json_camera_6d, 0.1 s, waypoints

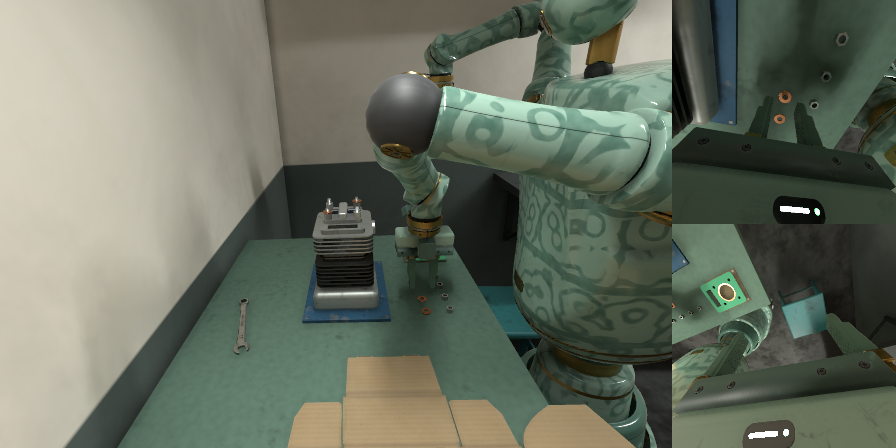R 297 -269 1029, 6 92 38, 19 -39 90, 110. L 184 124 755, 6 92 38, 100 -4 -6, 31. Base. Camera 458, -6 -92 -38
{"right": {"position": [0.297, -0.269, 1.029], "rotation": [-0.980, -0.024, 0.200, 0.193, -0.386, 0.902], "gripper": 0.110}, "left": {"position": [0.184, 0.124, 0.755], "rotation": [0.043, -0.386, 0.921, 0.997, -0.036, -0.062], "gripper": 0.031}, "base": [0.000, 0.000, 0.000]}

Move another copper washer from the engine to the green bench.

{"right": {"position": [0.297, -0.269, 1.029], "rotation": [-0.979, -0.022, 0.200, 0.194, -0.385, 0.902], "gripper": 0.110}, "left": {"position": [0.159, 0.044, 0.736], "rotation": [0.040, -0.388, 0.921, 0.997, -0.046, -0.063], "gripper": 0.031}, "base": [0.000, 0.000, 0.000]}
